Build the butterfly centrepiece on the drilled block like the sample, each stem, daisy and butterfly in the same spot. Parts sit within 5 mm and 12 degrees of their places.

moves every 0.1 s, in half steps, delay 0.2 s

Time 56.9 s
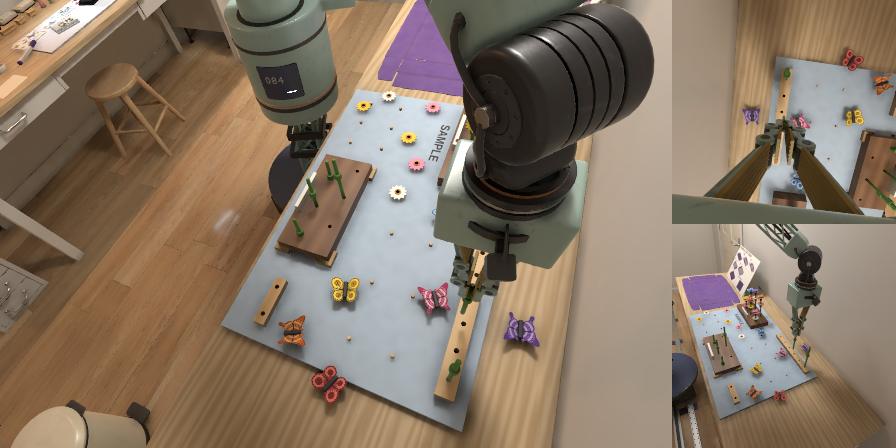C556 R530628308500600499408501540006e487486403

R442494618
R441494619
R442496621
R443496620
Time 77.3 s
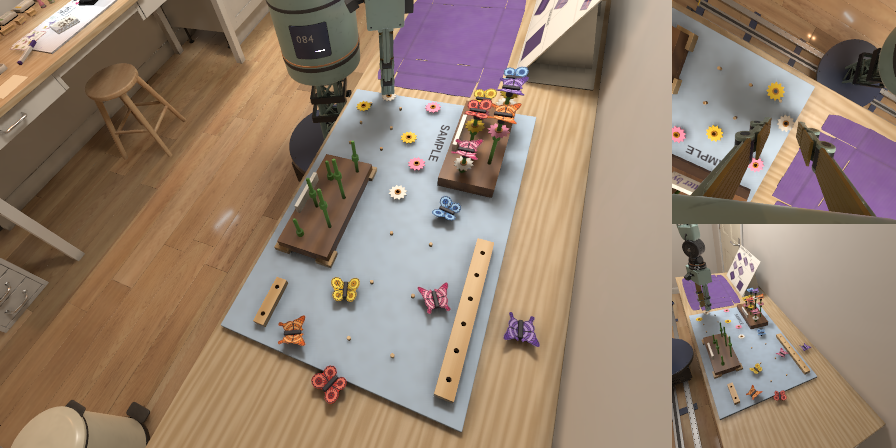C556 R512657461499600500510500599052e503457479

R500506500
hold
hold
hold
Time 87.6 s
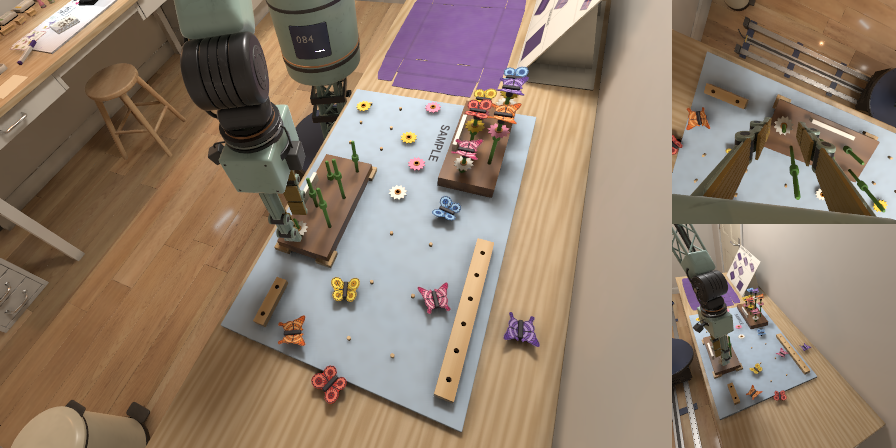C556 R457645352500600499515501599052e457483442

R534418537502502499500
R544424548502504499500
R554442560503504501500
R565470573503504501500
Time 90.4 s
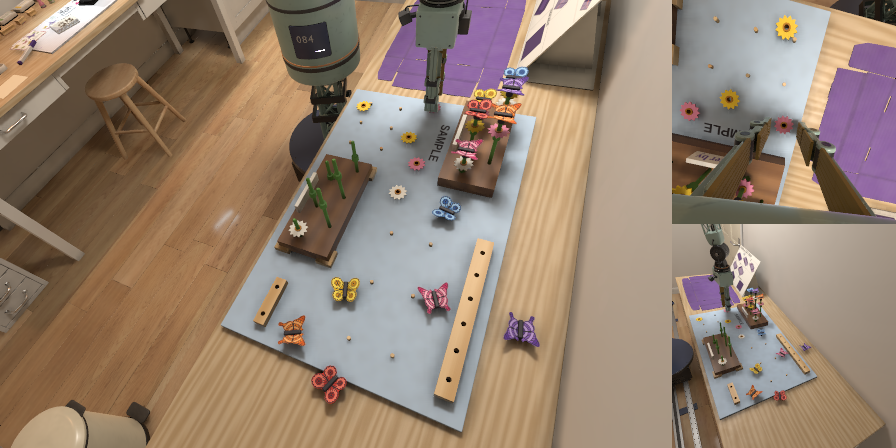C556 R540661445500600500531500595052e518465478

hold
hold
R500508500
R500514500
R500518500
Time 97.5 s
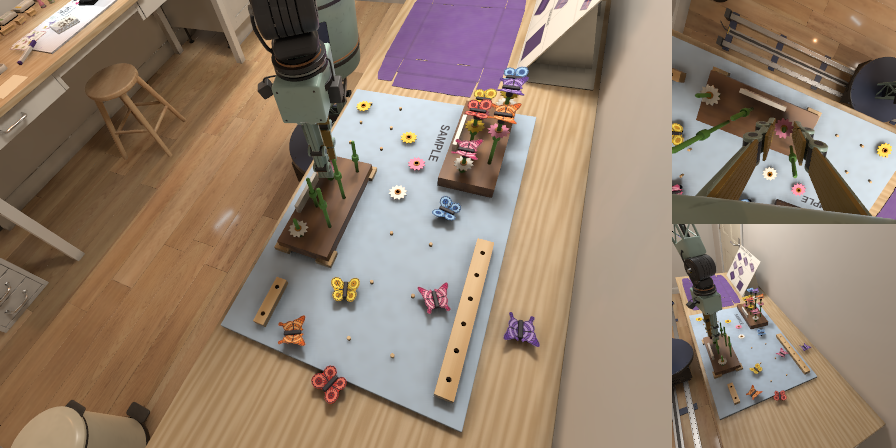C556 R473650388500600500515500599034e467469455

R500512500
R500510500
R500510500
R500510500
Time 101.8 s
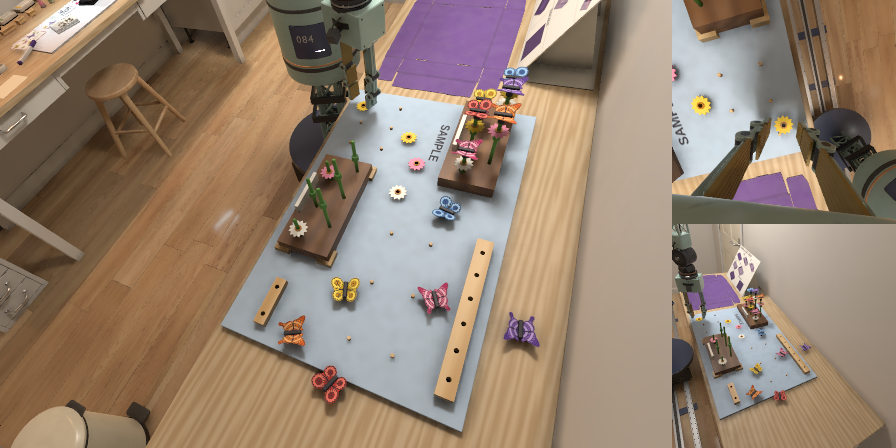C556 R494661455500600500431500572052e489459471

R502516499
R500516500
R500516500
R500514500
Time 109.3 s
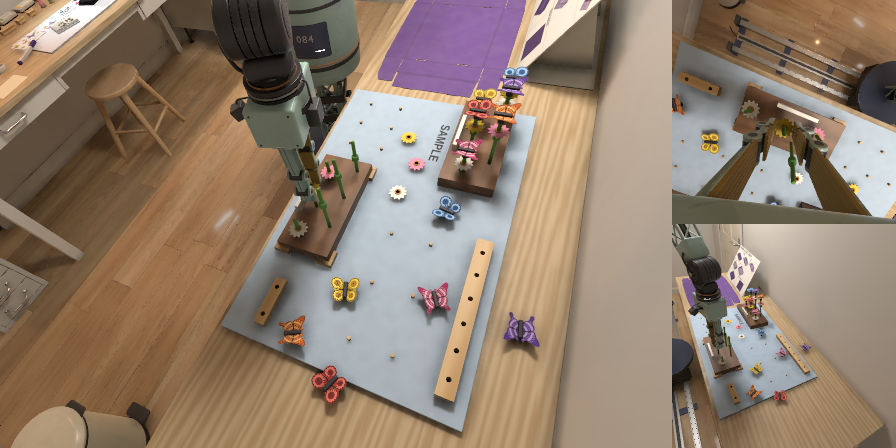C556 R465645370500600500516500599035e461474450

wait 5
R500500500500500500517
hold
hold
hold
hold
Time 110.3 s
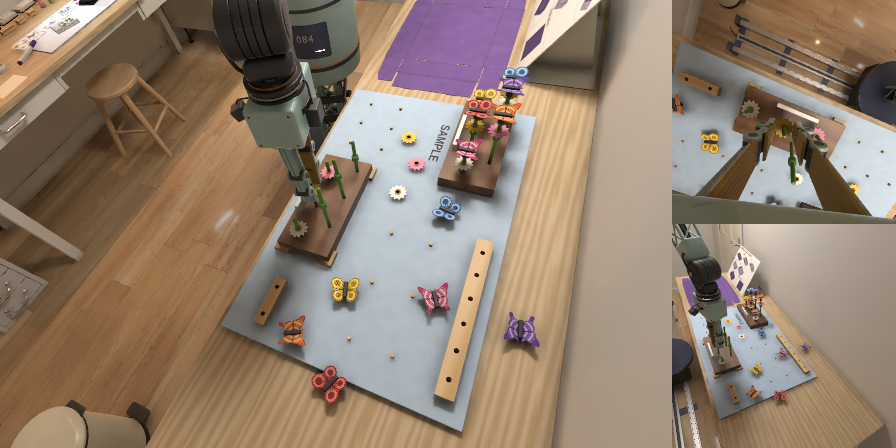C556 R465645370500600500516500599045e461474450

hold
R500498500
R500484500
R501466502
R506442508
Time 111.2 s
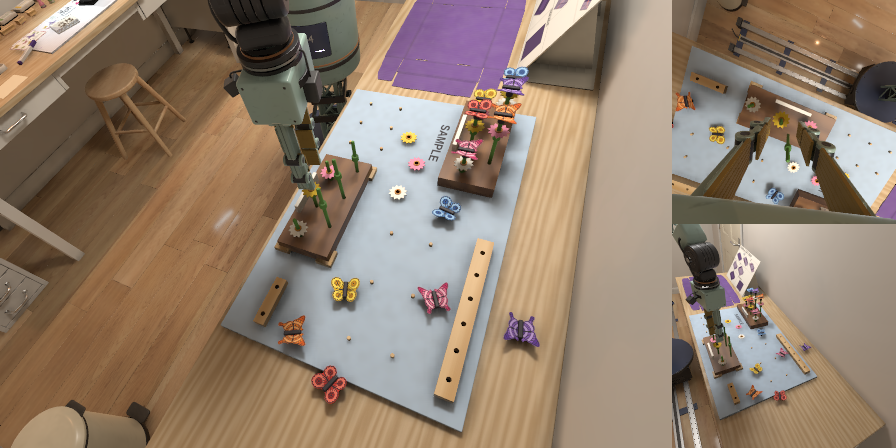C556 R469630374500600499516501599052e463464460

R572474582
R582488593
R585490599
R579492592
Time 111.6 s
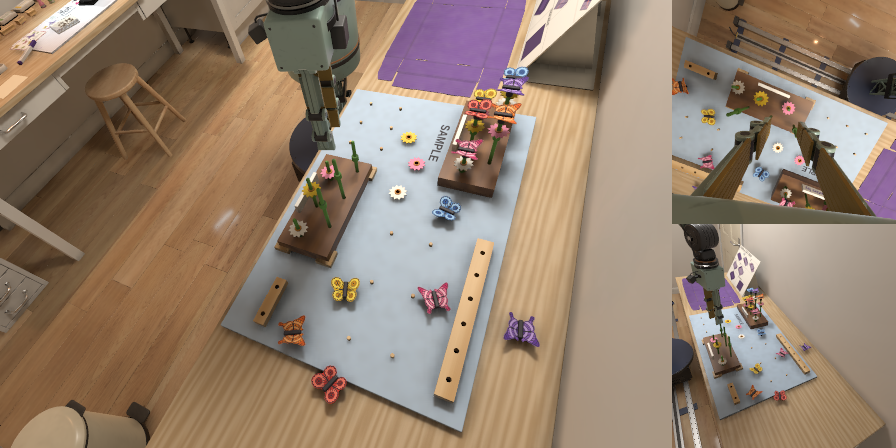C556 R483622390500600498516502599052e471454473

R568496578
R547500555
R529502537
R512502516
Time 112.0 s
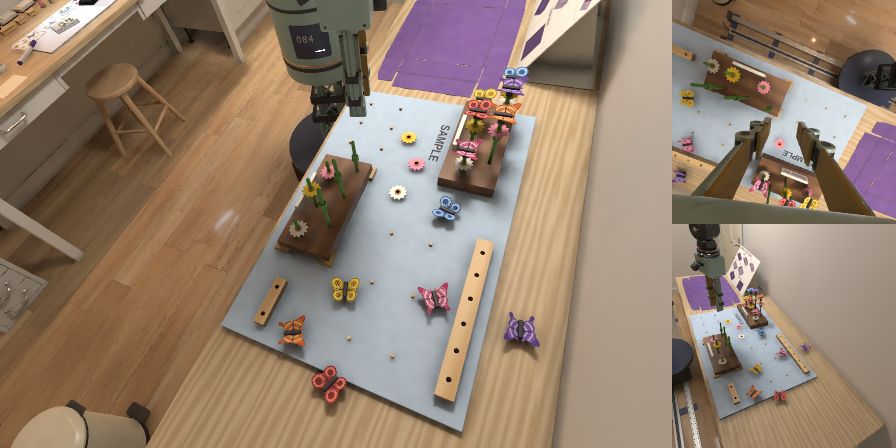C556 R496621406499600498516502599052e477449482

R504500504
hold
hold
B501500500
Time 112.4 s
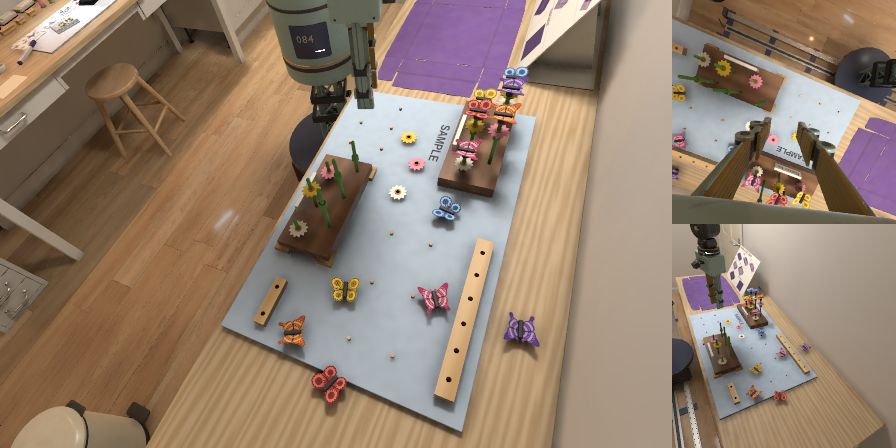C556 R499621409500600499516501599052e479448484

B509497500
B522492500
B538486500
B548483500
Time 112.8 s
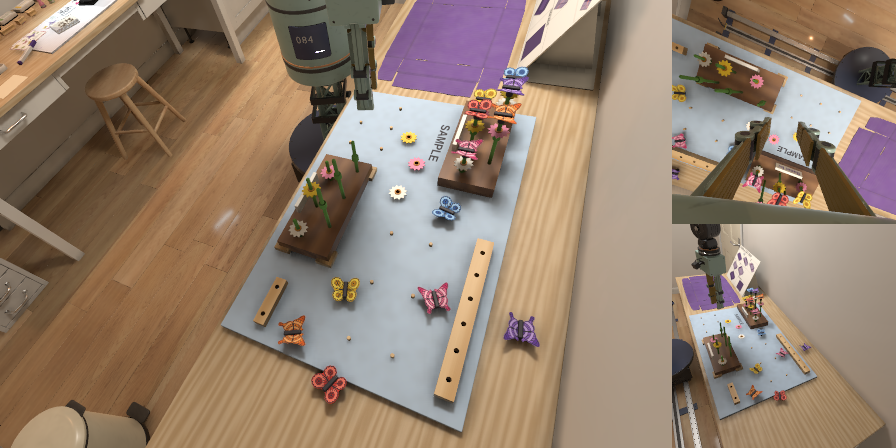C556 R497621405500600499516501599052e477448481

B551482500
B546484500
B534488500
B518493500
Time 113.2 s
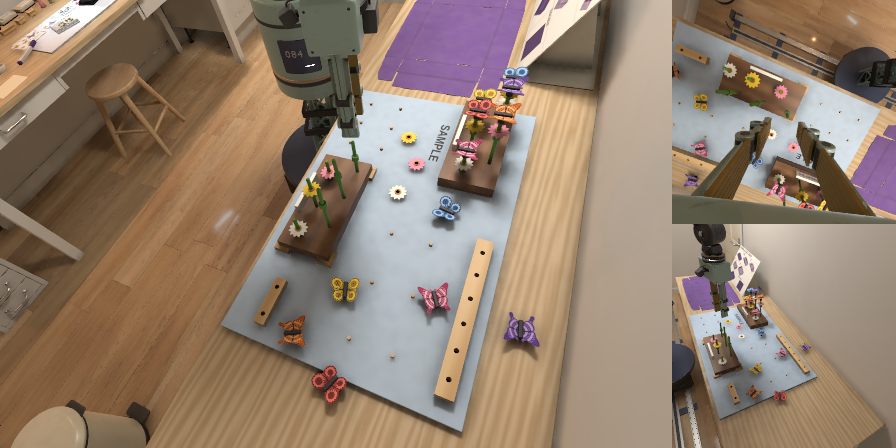C556 R489621386500600500516500599052e469448461

hold
hold
hold
hold
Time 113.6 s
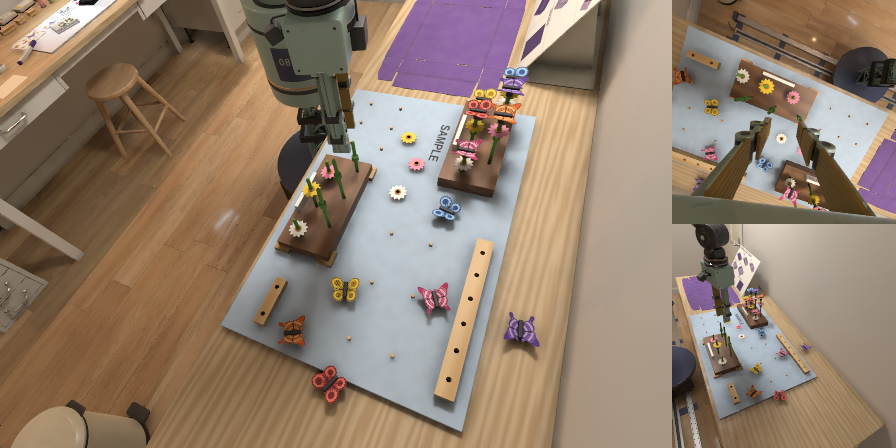C556 R487621381500600500516500599052e466448456

hold
R501498502
R505490506
R511480513
R525474528500498500500
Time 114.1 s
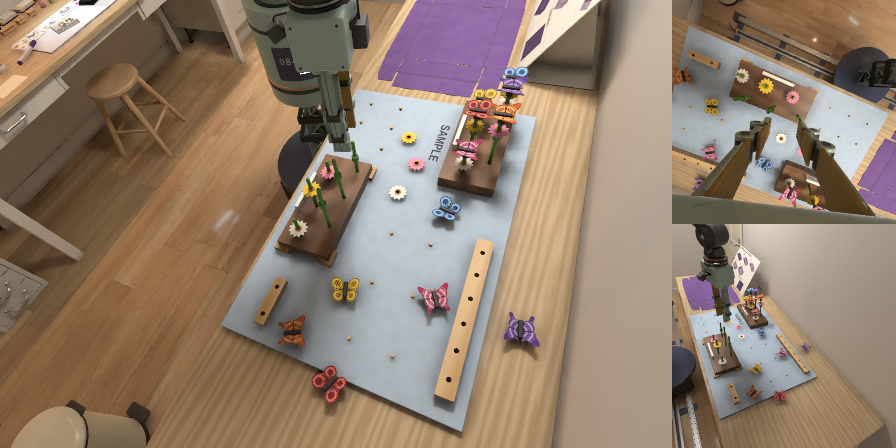C556 R487621382500600500516500599052e467447457

R539482543
R549510554500498500500
R552542555
R554570558502498499500
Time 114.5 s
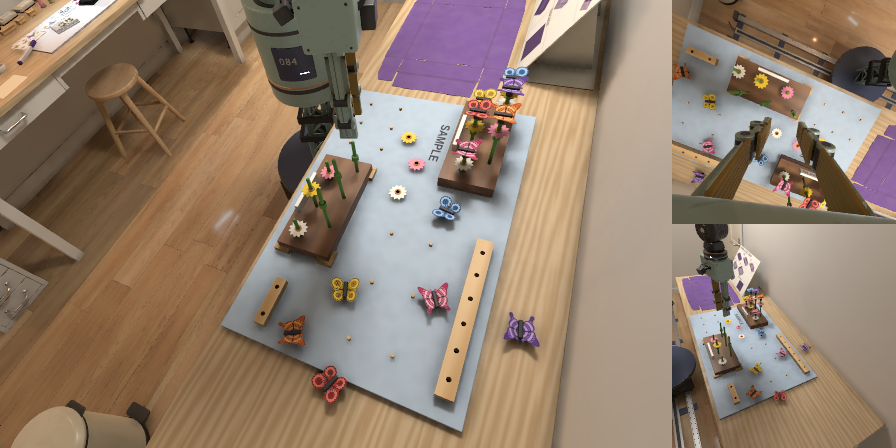C556 R493617388500600499515501599052e470444464

R558580563
R560584566502496499500
R560584566
R560584566501496497500
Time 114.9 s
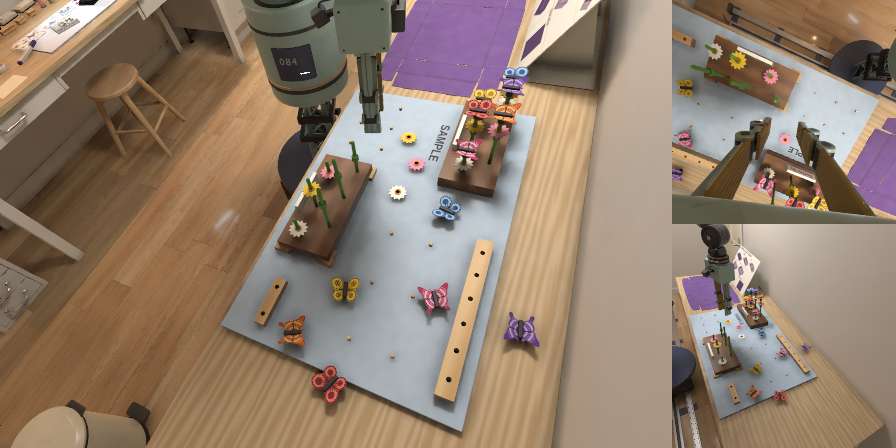C556 R504631401499600499514501599052e481449460

R557582565
R551576557
R541566547501498497500
R526550530
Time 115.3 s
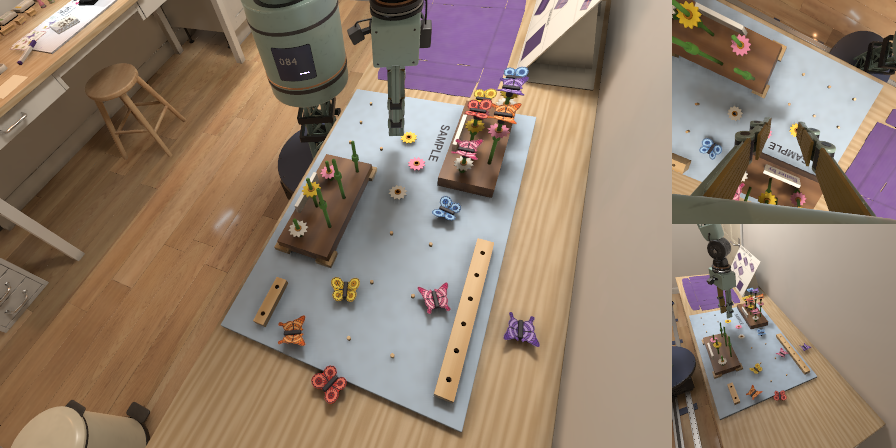C556 R515647413499600499512501599052e492455456

R512538516
R503526505
R501518502
hold
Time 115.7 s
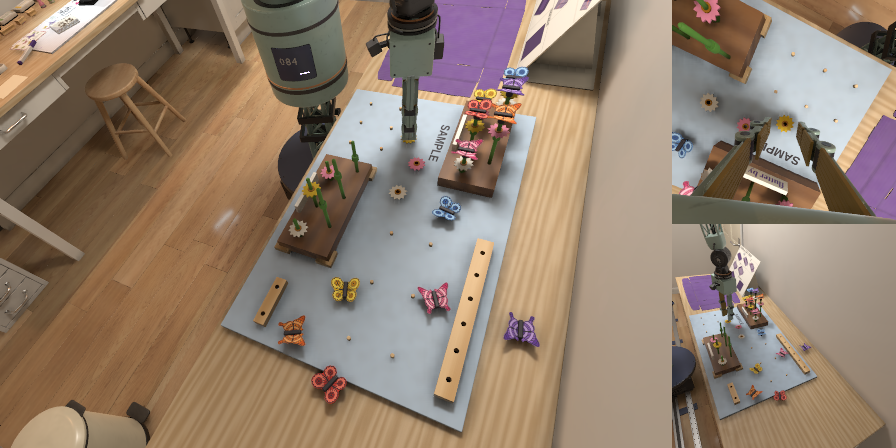C556 R521659420499600499511501599052e502462451

hold
hold
hold
hold
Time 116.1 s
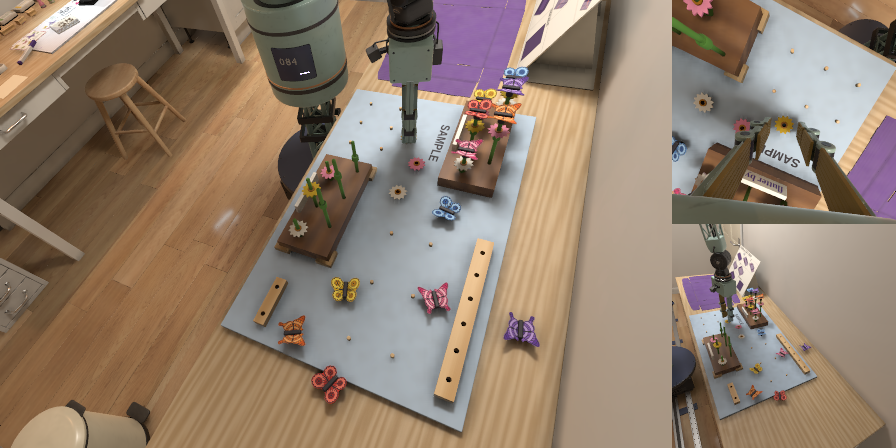C556 R522660420500600500511500599052e502463450

R500508500
R500514500
R500518500
R500518500
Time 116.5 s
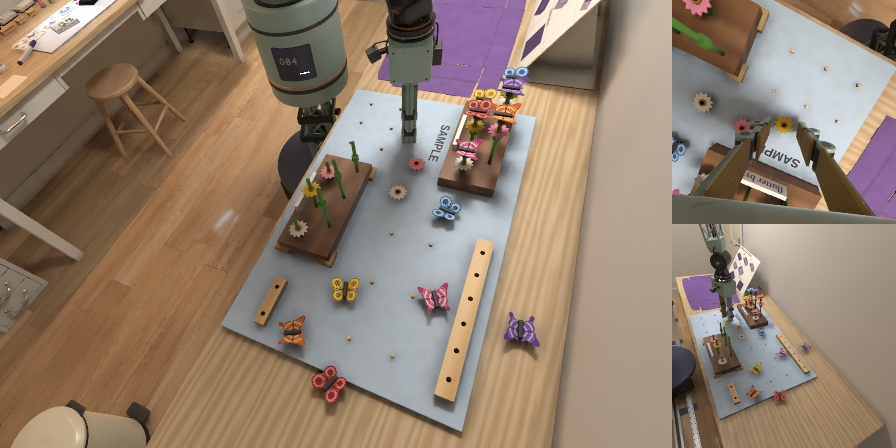C556 R522662420500600500511500599052e503464449

R500518500
R500516500
R498508501
R500506500
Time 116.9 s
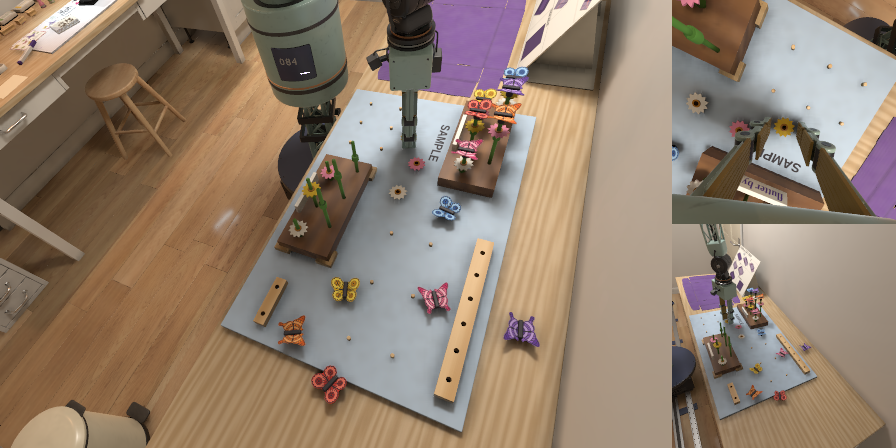C556 R522665420500600500511500599052e505467447

hold
hold
R500500500500500500481
hold
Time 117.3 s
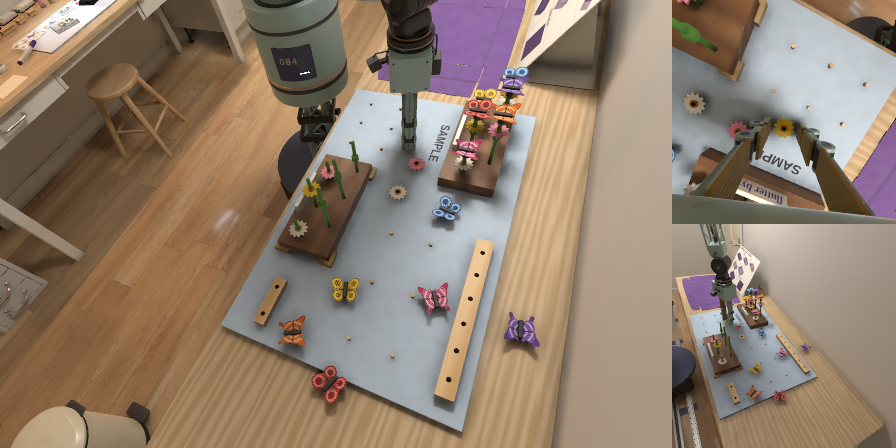C556 R521666420500600500511500599052e505468446

hold
hold
hold
hold
R500500500500500500496
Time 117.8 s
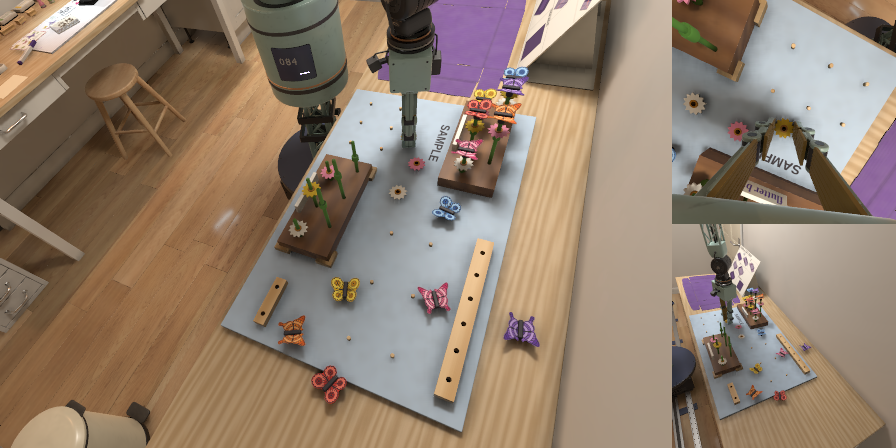C556 R522666420500600500511500599035e505468446

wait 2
R500484500
R496466497
R482442487
R466428472502502499500
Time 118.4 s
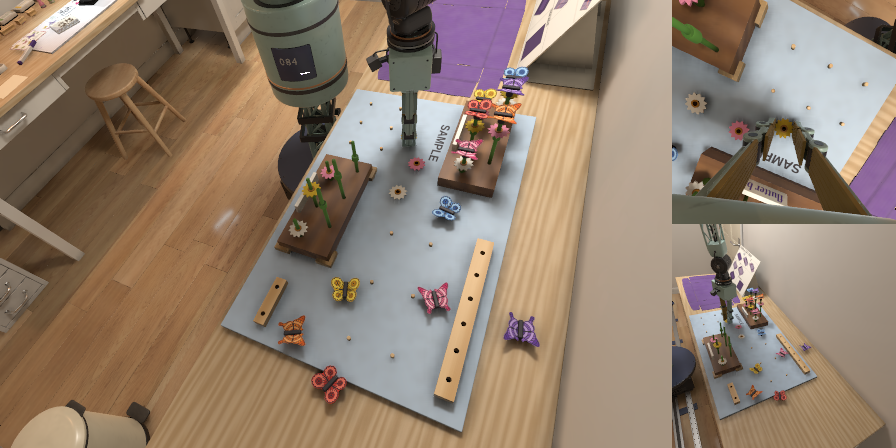C556 R521663420500600499511501599034e503465449

R449414456
R438406446
R433404442501502502500
R430404441499504503500
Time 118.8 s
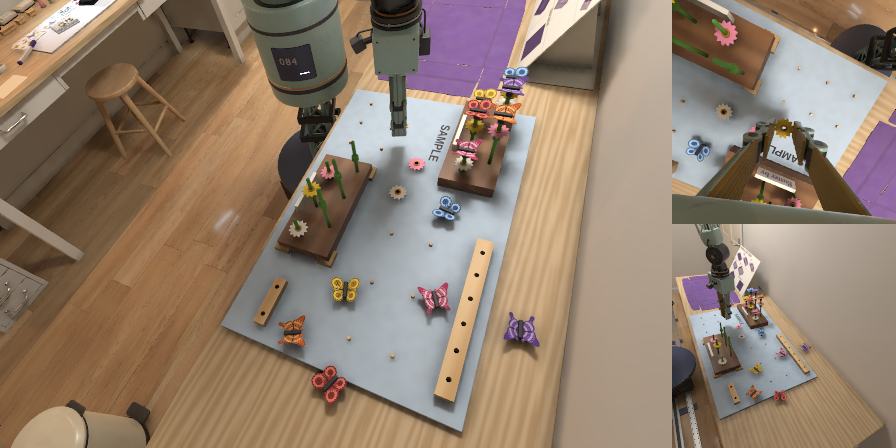C556 R512646412502600500511500599034e488454456

R434412443500504504500
R436426447
R440462447500502504500
R442498451499504503500
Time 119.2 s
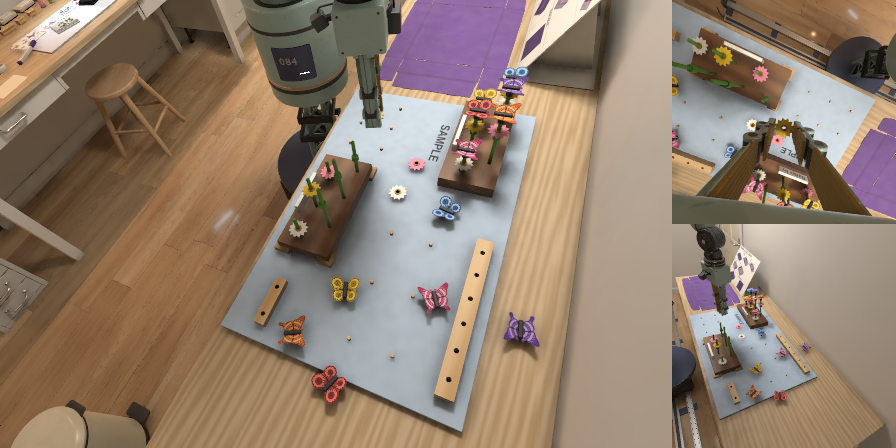C556 R498627400502600501513499599034e473445463

R459528462
R476536478
R491532491
R496522497
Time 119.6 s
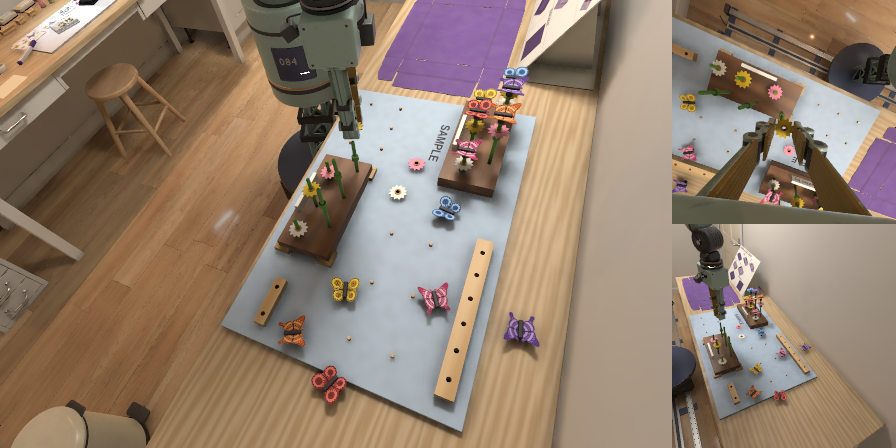C556 R489630393502600501515499599034e469448456

hold
hold
hold
hold
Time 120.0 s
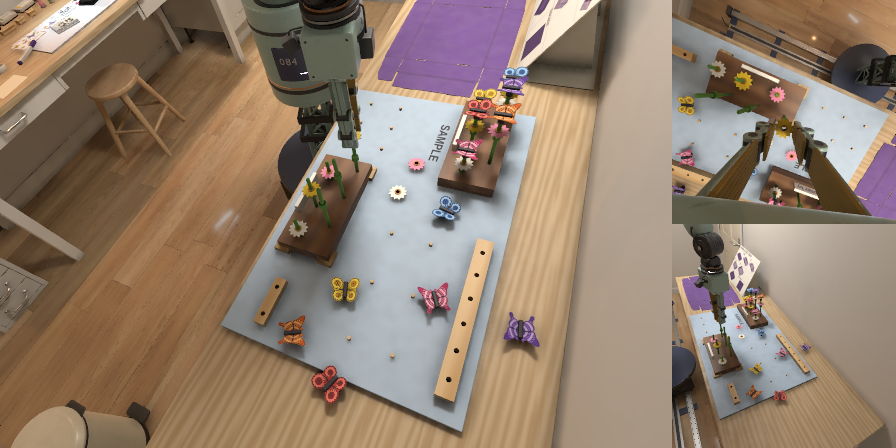C556 R489633392500600500515500599034e470450455

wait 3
R500502500
R501506502
R501508502
R500510500
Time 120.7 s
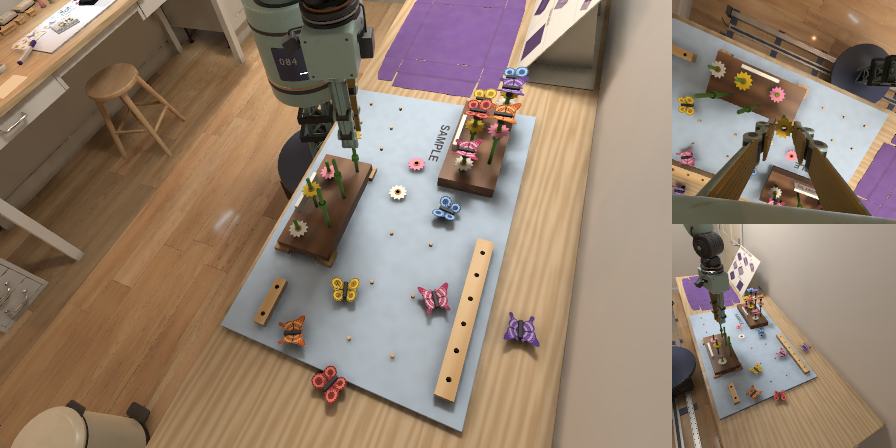C556 R489633392501600500515500599034e470450454

R500510500
R500512500
R500512500
R500512500
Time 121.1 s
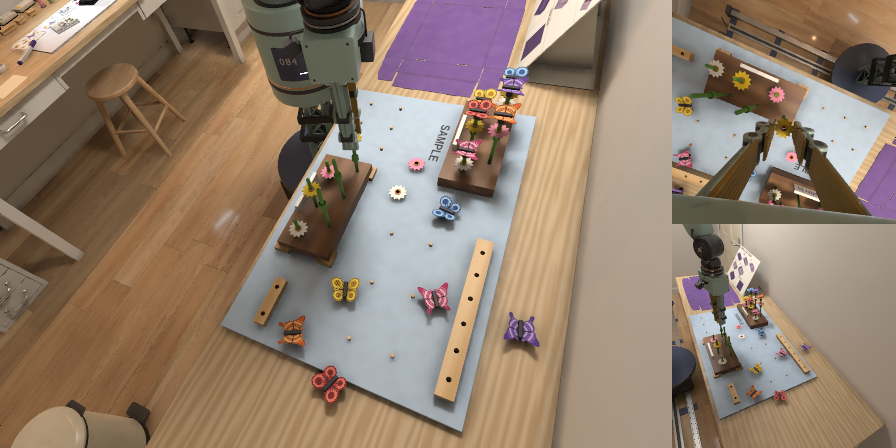C556 R489635392500600500515500599034e470451453

R500512500
R500512500
R500512500
R500512500
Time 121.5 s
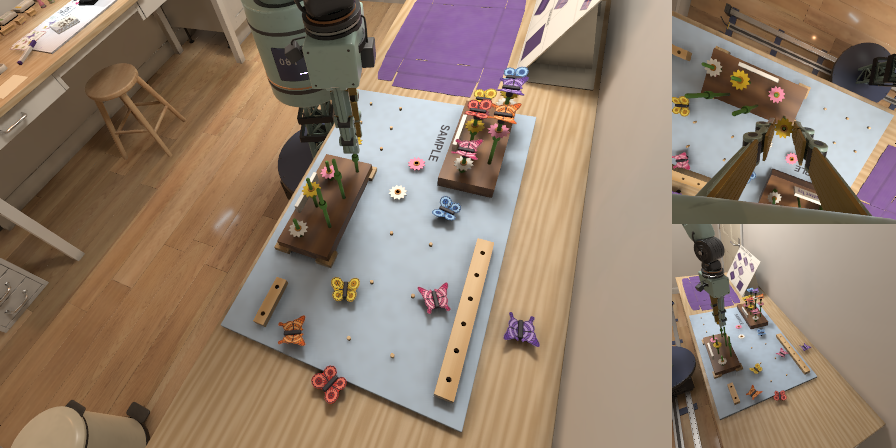C556 R489637392500600500515500599034e471452451

R500510500
R500510500
R499510503
R498512501
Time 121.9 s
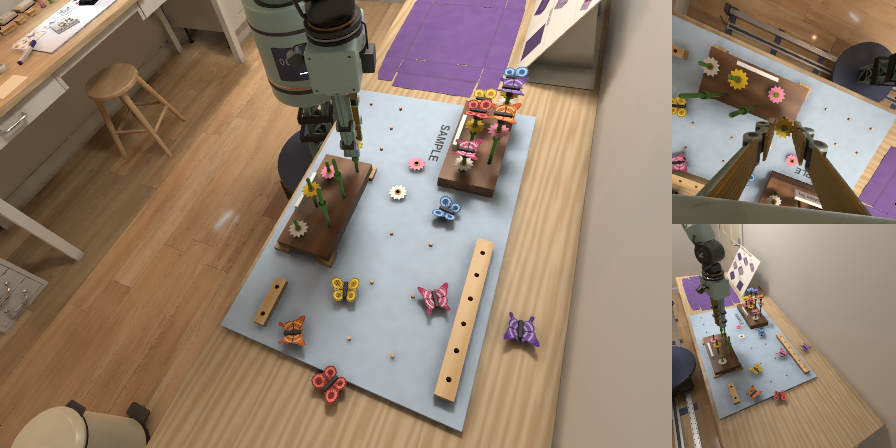C556 R489640392500600500515500599034e471454449

R500512500
R502512499
R500512500
R500512500
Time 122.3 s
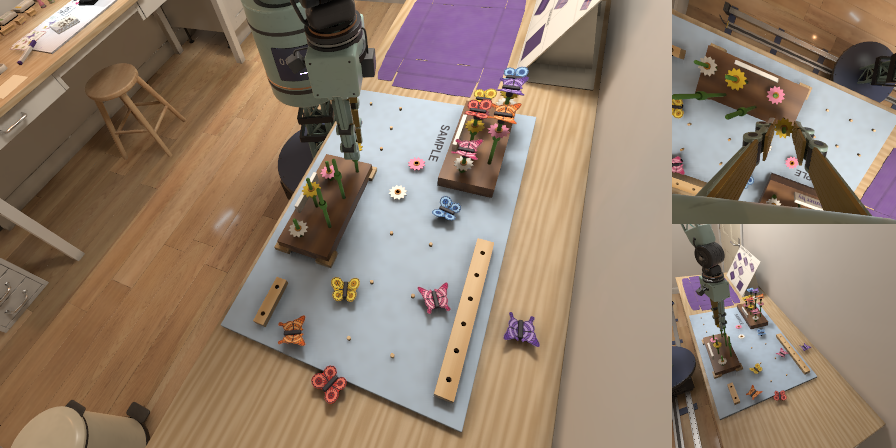C556 R489642393501600500515500599034e472455447

R500512500
R500512500
R500508500
hold
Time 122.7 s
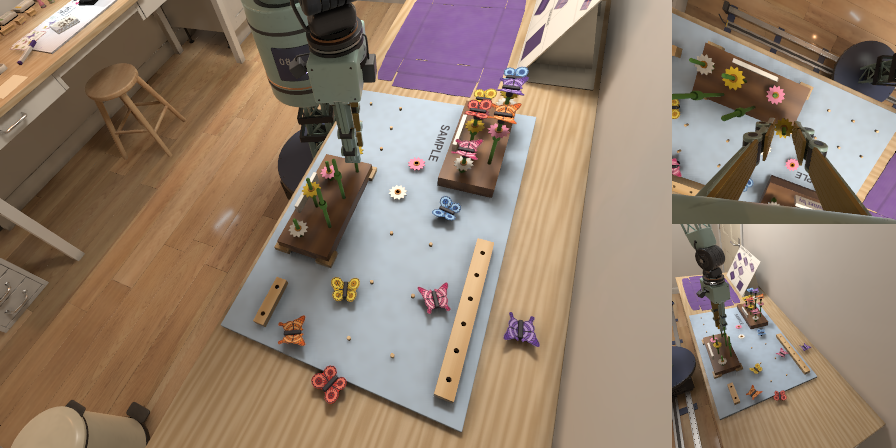C556 R489645393501600500515500599034e472456446

R500500500
hold
hold
hold
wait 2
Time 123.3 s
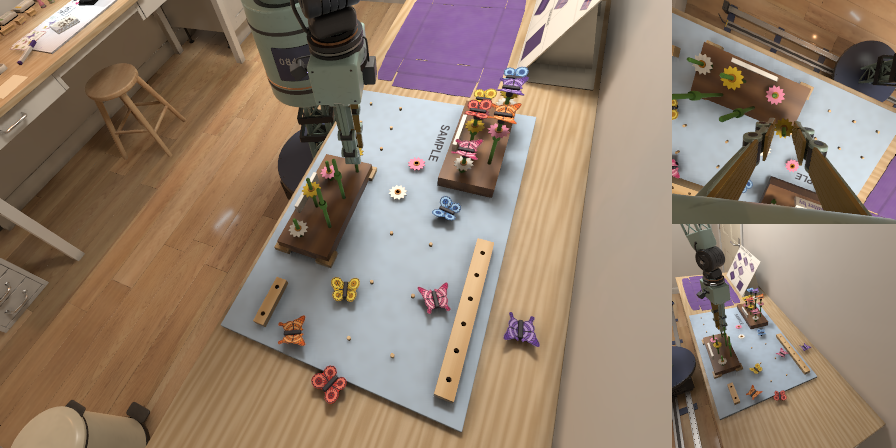C556 R489645393500600500515500599034e472457445

R500500500500500500517
hold
hold
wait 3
R500494500
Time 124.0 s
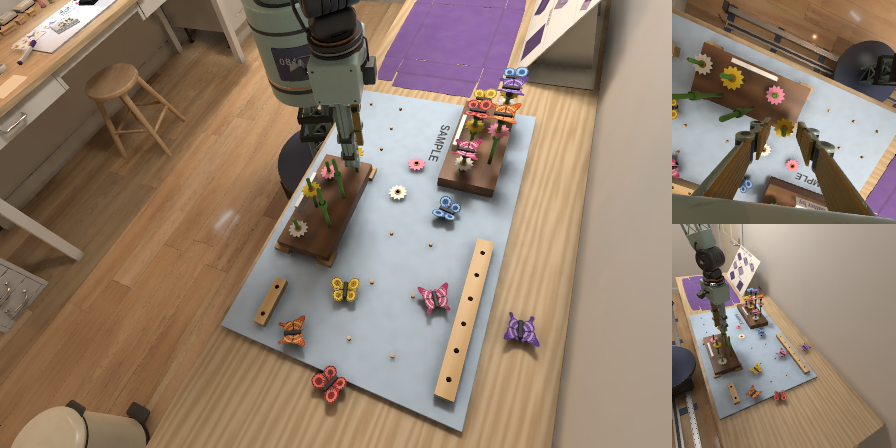C556 R489645393501600500515500599052e472457445

R500482500
R502462499500500500511
R502440499500498500500
R505430488500490500500
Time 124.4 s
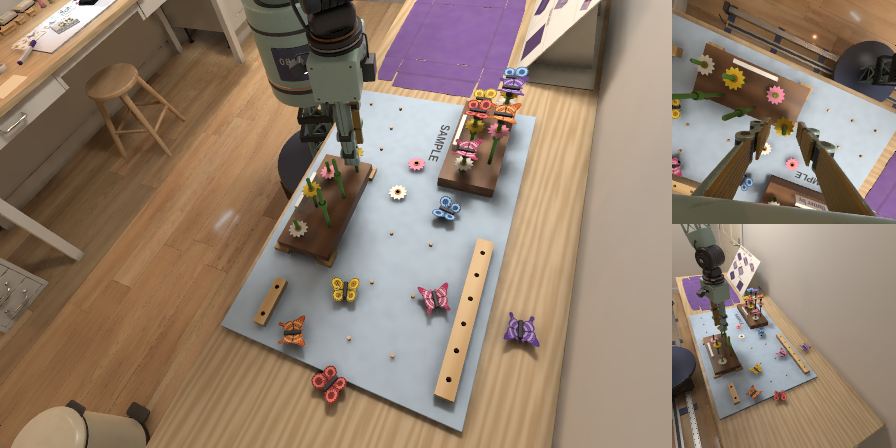C556 R489641393501600500515500599052e472454448

R513438469501476502500
R525462443501462502500
R535496422503448501500
R539520412502440499500
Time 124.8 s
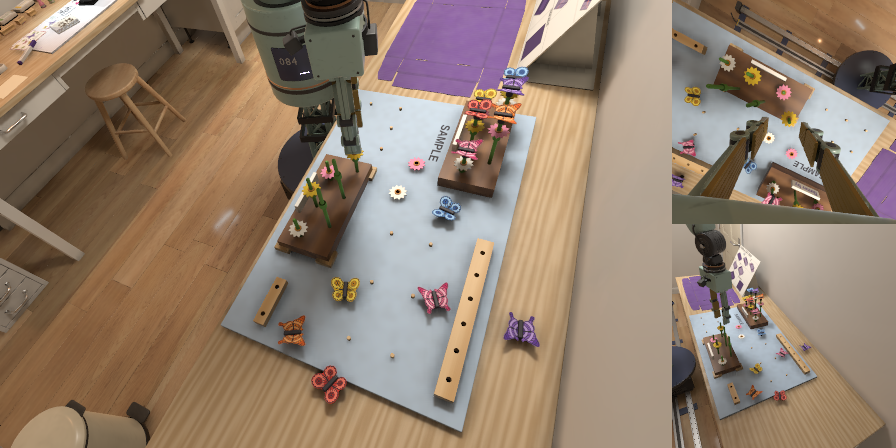C556 R492629386500600500500500600063e471450454

R543532403500434500500
R543532403497432499500
R545532402496432497500
R545534402496432497500
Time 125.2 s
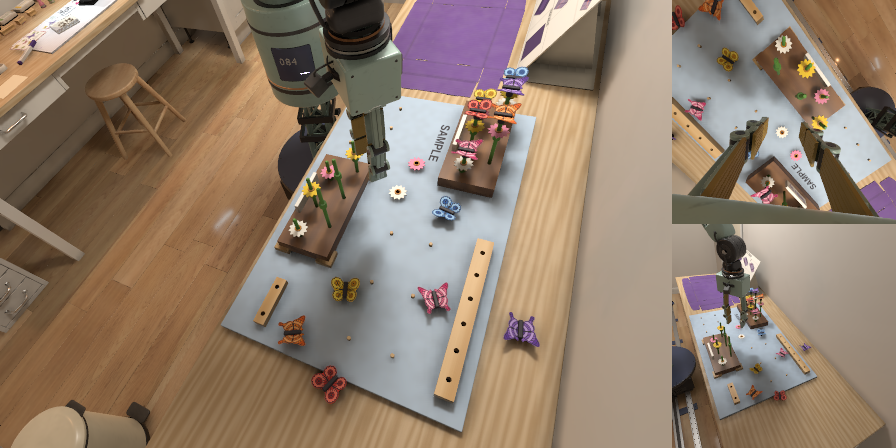C556 R500633367499600502455498589063e476461441

R543534403495432498500
R544534400495432498500
R544534400495432498500
R544534400496432497500
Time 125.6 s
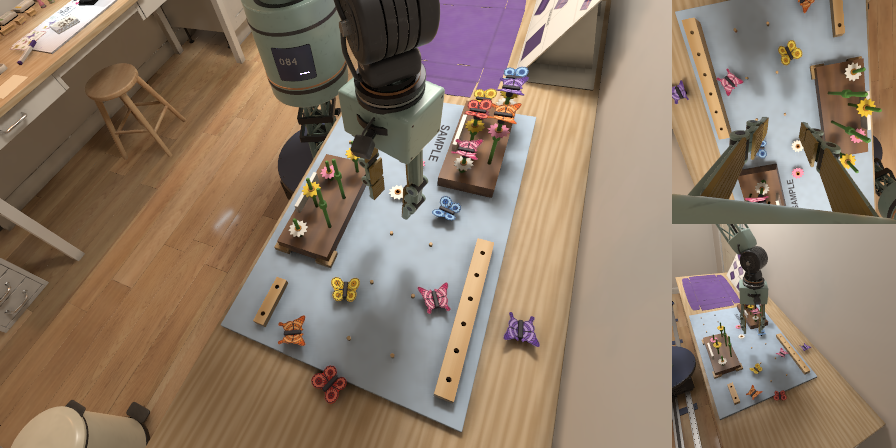C556 R509640347499600502418498558063e482475428

R545534402496432497500
R542536405495436498500
R539540416495442498500
R530544434495454498500
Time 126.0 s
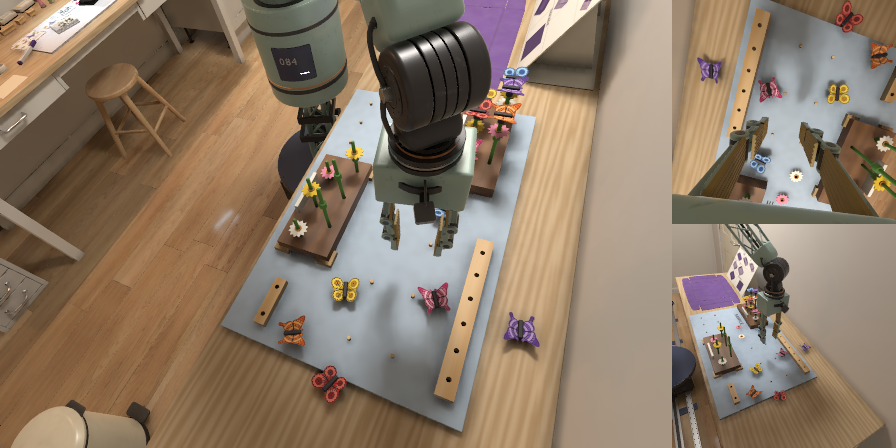C556 R517645329499600503402499519063e486487418

R518544460494472496500
R509538482494488496500
R502528495
R501518497
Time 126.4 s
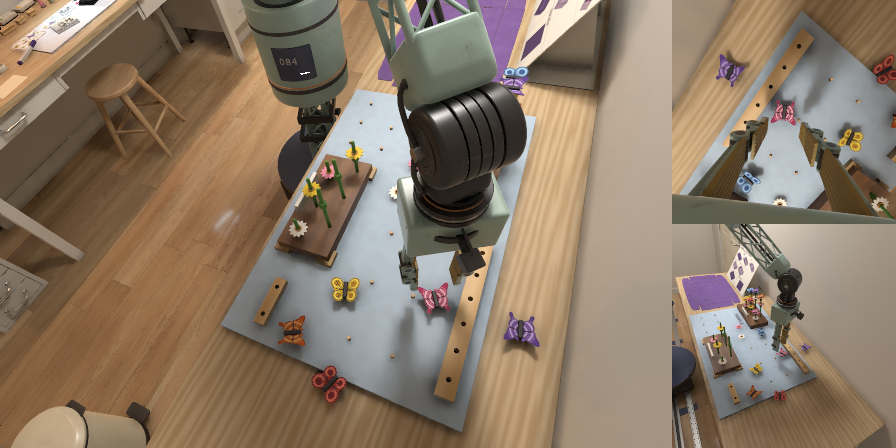C556 R522653318499600502400499491063e490502409

R500508500
hold
hold
hold
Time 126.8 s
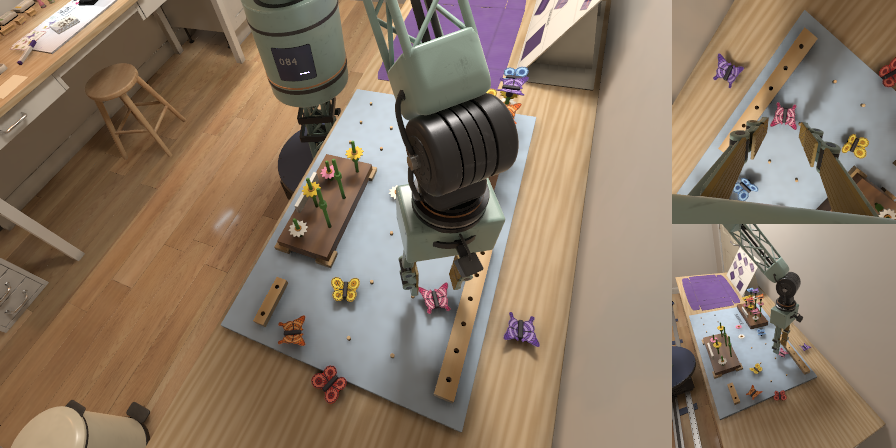C556 R522656318500600500400500490063e490503408

hold
R500506500
R500512500
R500518500
R500518500
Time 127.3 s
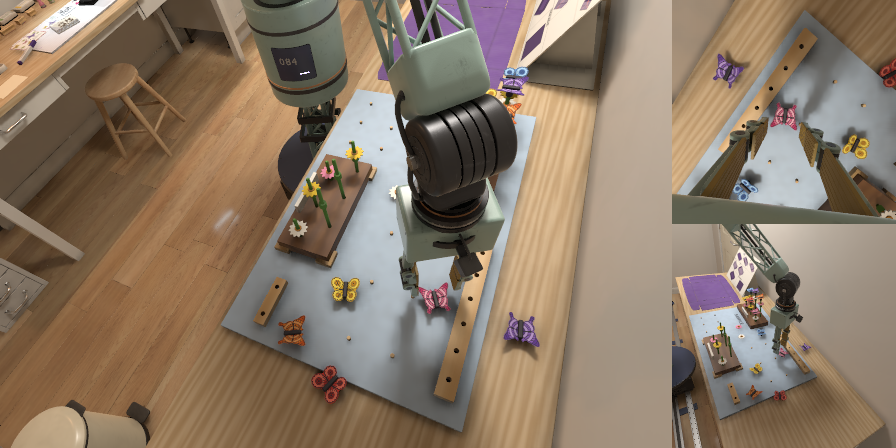C556 R522658317500600500400500490063e490504408

R500516500
R501514502
R501510502
R500506500
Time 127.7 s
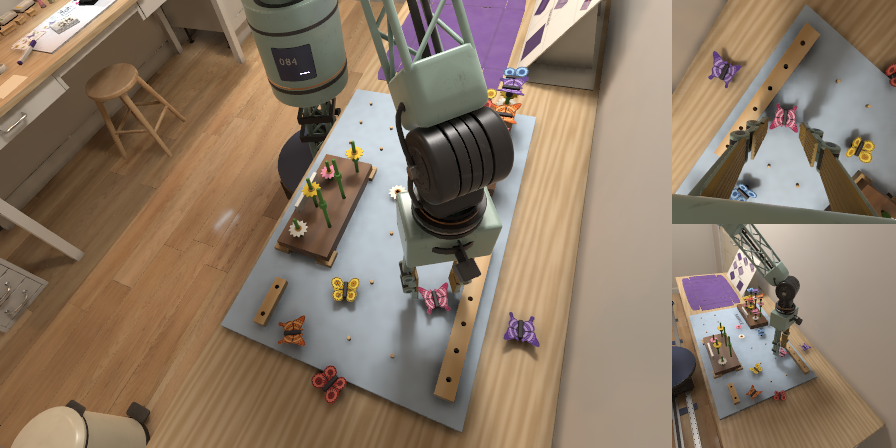C556 R522661318500600500400500490063e491506407

hold
R499500498500500500487
hold
hold
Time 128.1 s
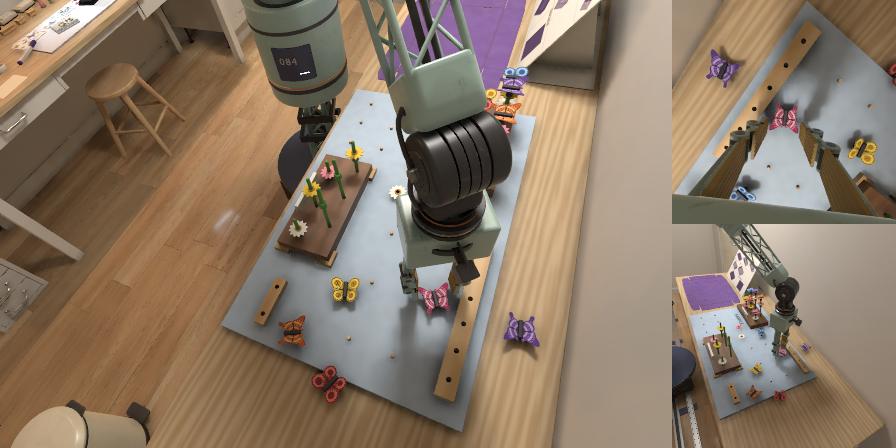C556 R522662318500600500400500490061e491506407

hold
hold
hold
R500486500500500500497
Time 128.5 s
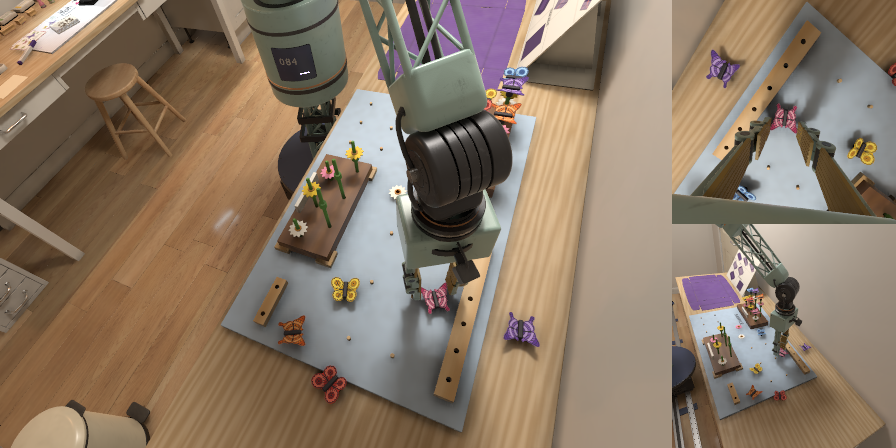C556 R522662318500600500400500490052e491506407

R498470501
R490448507500510500500
R478440513500524500500
R456442524500542500500
R440450532503558501500
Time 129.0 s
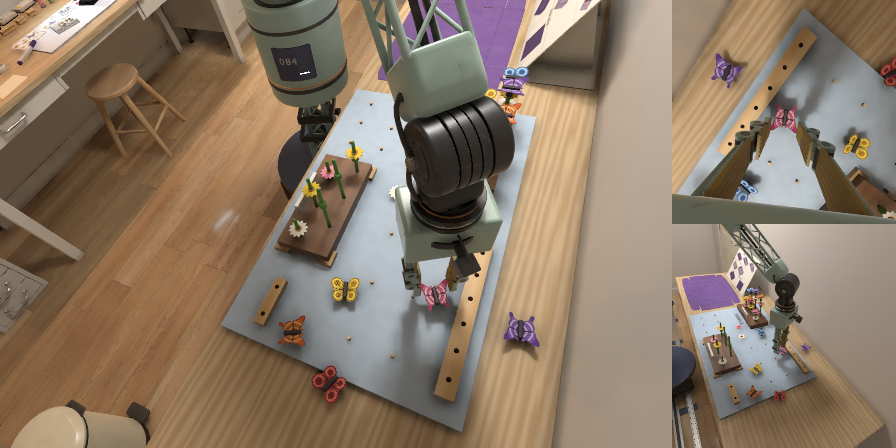C556 R521654318500600499400500495051e489499410

R433456536503566501500
R431456537503568501500
R431458537503568501500
R431458537503568501500
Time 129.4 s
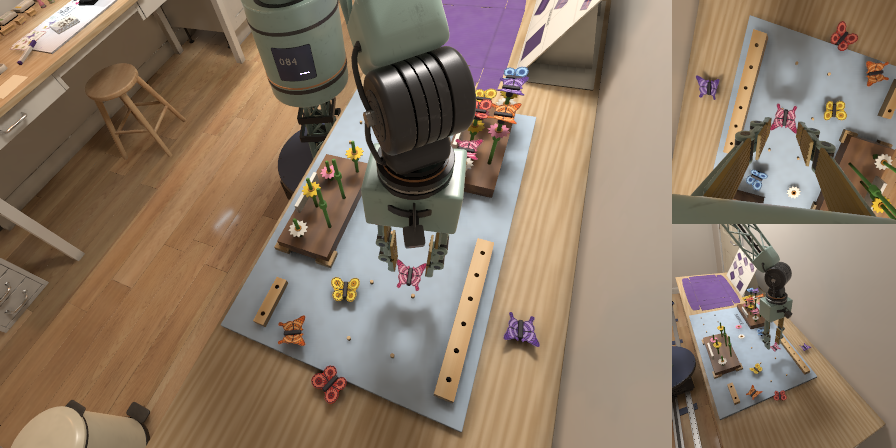C556 R509644325500600499407501536051e480487417

R431458537503566501500
R431456537503566501500
R431458537503566501500
R433458536504568500500
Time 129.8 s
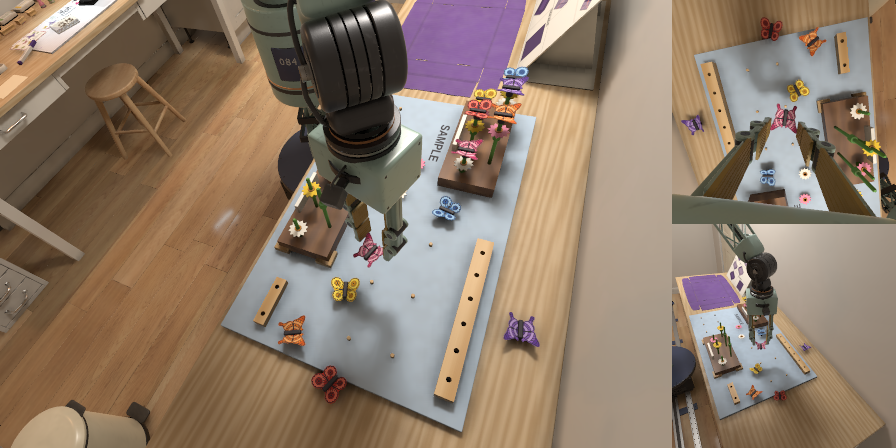C556 R496636332501600498431501572051e473478422

R433456536504568503500
R432458534504566503500
R431460537504566503500
R431466537503566501500
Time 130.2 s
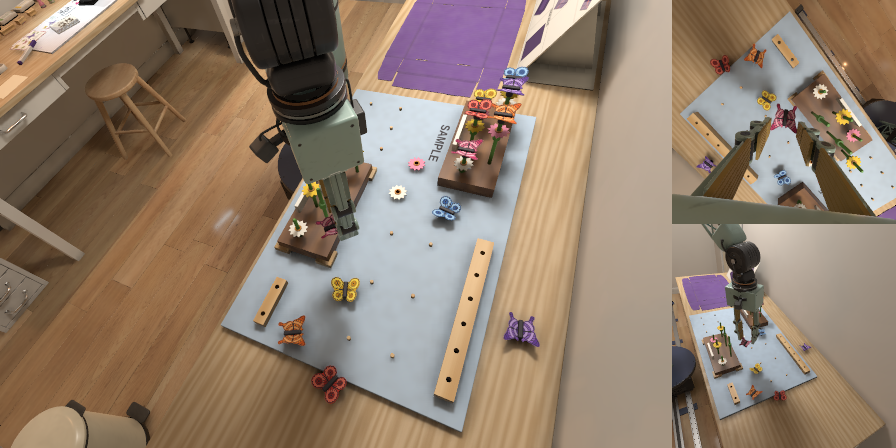C556 R482627339501600499473502596051e465468430

R435490535503564501500
R440516532503560501500
R457548521504542503500
R478566513504522503500
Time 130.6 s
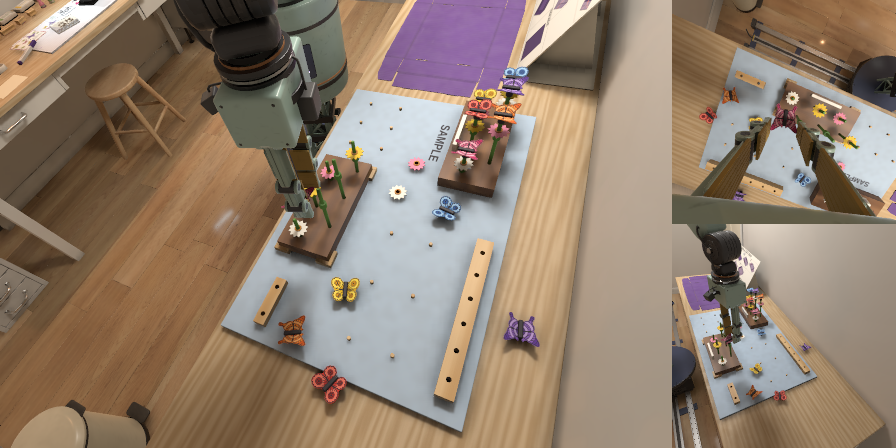C556 R466621347501600499526501597051e455460437

R493566504501508502500
R496550500
R498526501
R500518500
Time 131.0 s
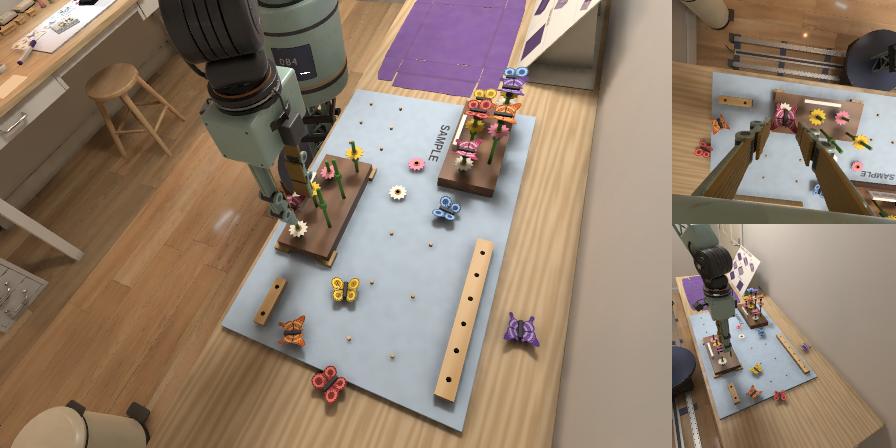C556 R462633350500600500541500591051e454464433

hold
hold
hold
R501500502
